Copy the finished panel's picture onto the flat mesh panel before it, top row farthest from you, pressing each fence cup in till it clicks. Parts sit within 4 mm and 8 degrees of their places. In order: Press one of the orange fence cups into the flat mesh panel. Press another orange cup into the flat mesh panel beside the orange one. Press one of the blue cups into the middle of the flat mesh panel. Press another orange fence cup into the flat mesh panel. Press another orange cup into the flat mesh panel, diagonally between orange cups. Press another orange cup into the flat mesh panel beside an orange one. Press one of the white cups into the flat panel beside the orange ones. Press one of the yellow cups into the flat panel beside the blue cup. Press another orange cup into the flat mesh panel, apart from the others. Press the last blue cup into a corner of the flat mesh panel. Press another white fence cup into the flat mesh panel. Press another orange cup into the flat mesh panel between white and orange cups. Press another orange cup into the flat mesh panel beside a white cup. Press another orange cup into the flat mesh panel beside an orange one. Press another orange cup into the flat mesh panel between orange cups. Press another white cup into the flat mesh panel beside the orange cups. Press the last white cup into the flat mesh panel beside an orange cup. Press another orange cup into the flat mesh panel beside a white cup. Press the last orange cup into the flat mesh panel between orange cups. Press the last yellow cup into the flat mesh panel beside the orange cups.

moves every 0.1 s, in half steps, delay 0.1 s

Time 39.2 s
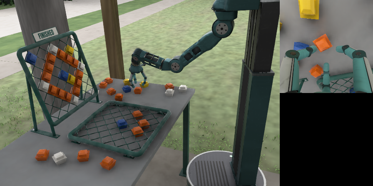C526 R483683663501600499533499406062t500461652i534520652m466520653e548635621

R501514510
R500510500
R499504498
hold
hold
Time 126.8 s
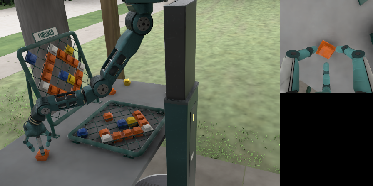C526 R370690496500600500600500501056t500464652i532518652m468518652e447622522

R500514500t500507500i491495500m509495500
Rt500505498i493496497m506496498
Rt500512494i484491492m516491492
R500502500t500520490i475485485m525486485
R500478500m525486486
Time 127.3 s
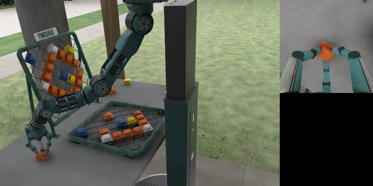C526 R370693496500600500600500502037t500474651i524514652m476514652e447622522

R501450502t500518492
R504432502500502500500
R509434506500504500500t500517492
R521452515500512500500
R535472528500520500500
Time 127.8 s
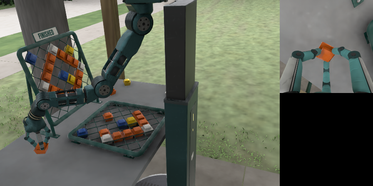C526 R371680496500600500600500500036t500475651i523513651m477513651e450625523

R553490541500528500500
R563496551500534500500
R571500555502538499500
R571500555502538499500
R573502554501538497500
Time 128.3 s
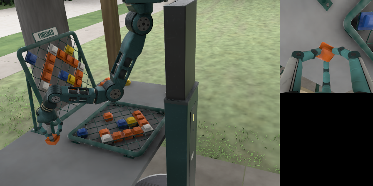C526 R384677507499600500597501475036t500475651i523513651m477513651e461632528

R571502555501540497500
R570500554502538499500
R570500554500538500500
R571500555499538498500
R571502555501538497500
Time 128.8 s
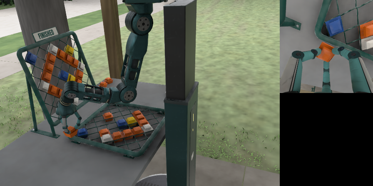C526 R405677522499600499580500441036t500475651i523513651m477513651e479639536

R570502554502538499500
R570502554502538499500
R570500554502538499500
R570500554501538497500
R568500550501536497500
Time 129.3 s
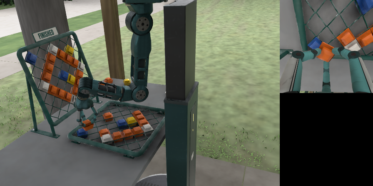C526 R423677536499600500556500417036t500475651i523513651m477513651e494641542

R561500547502532499500
R548504537500526500500
R533510527500518500500i475487486m525487486
R517516513502510499500i475487486m525487486
R505520504i475487486m525487486
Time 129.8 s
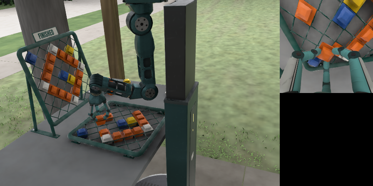C526 R435678546500600499535499406036t500475651i523513651m477513651e503641544

R500514500i475487486m525487486
Ri475487486m525487486
Ri475487486m525487486
Rt500517493i475487487m525487486
R500504500i475487487m525487486
R500522500i475487487m525487486
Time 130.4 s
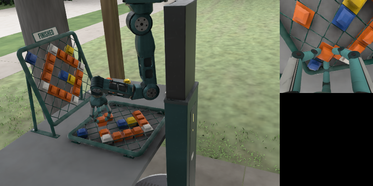C526 R436681547500600500534500406036t500475651i523513651m477513651e504641545

R500540500i475487486m525487486
R501548502i475487486m525487486
R501548502i475487486m525487486
R500544500i475488487m525487486
R499540498i475488487m525487486
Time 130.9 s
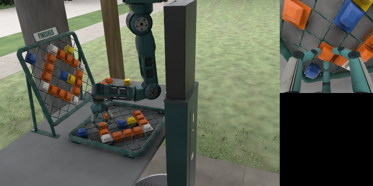C526 R436692547500600500534500406036t500475651i523513651m477514651e506641545

R502532499i475488487m526487486
R502530499499500498500t500517492m524486488
R502514499
R502496499
R502492499
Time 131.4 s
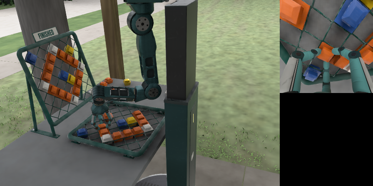C526 R436693547500600500534500406035t500475651i523513651m477513651e505641545

hold
hold
R503496501t500513494i481489491m518489491
Rt500505498i494496497m507496497
R502492499t500499500i501500500m500500499
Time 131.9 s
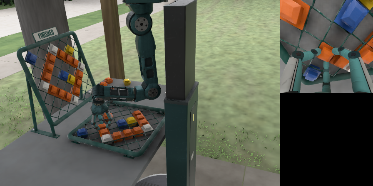C526 R436693547500600500534500406037t500475651i523514651m476514651e506641545

R503482501t500499500i501501500m499500500
R502460503t500499500i501501500m499500500
R501444513500502500500t500498500i502501500m499500500
R500454547500508500500t500493500i506503500m495503500
R502476581500512500500t500489501i508505501m492505501
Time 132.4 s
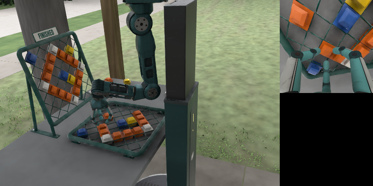C526 R436683551500600500532500405044t500471651i527515652m473516652e505641544

R506492604500516500500t500490501i507504501
R511498615500516500500
R515500617500518500500m498501500
R516500616502518499500i502501500
R516500616503518501500
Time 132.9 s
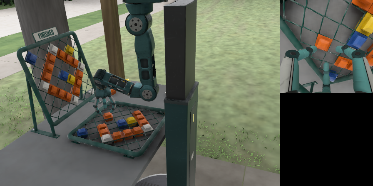C526 R439682579500600498517498401061t500461652i534519652m466519652e502641541

R517502618503518501500
R519502617502518499500
R517502618502518499500
R515500617502518499500
R510500618503518501500
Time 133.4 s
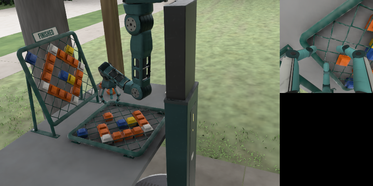C526 R443683606500600499503499400062t500461652i535520652m466520652e493641546

R505500616503516501500
R500500617502516499500
R496500617502518499500
R489500617502518499500
R480500615502518499500
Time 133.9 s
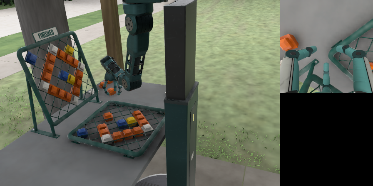C526 R444683637500600499487499401062t500461652i535520652m466520652e481637565

R472500613503518501500
R467500604503516501500
R464500594503514501500
R466502572502512499500
R474506550502508499500
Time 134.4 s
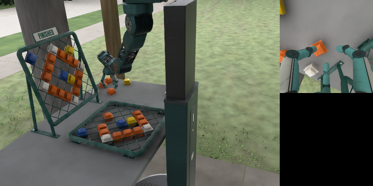C526 R436683664500600499473499404062t500461652i535520652m466520652e468622589

R484512524
R494514506
R499510498
R500504500501500502500
hold
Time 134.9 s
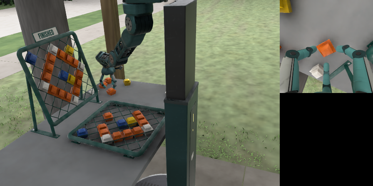C526 R434685668500600500471500404062t500461652i535520652m466520652e463612597

hold
R497522502t500502500i498499500m502499500
R494540501500502500500t500508500i493496500m507496500
R494540501t500512500i490494500m510494500
R497526499t500512500i490494500m510494500e480450529
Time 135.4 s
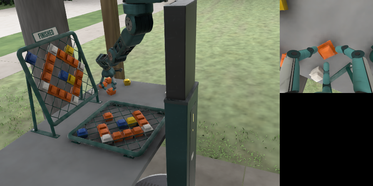C526 R433691669500600499470499405053t500466652i531518653m470517652e461609600

R499512498t500507500i493496500e487468517
Rt500505498i492495497m508495497e495484508
Rt500513494i483490492m518490492
R502504499t500521490i474485485m526485485e505512492
R501490502
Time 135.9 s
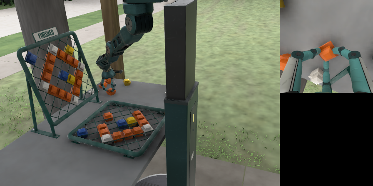C526 R433693669500600500470500405038t500473652i524514652m476514652e458601604

R502474499i476486487
R502464499
R501454497m525485486
R499442498
R499446498
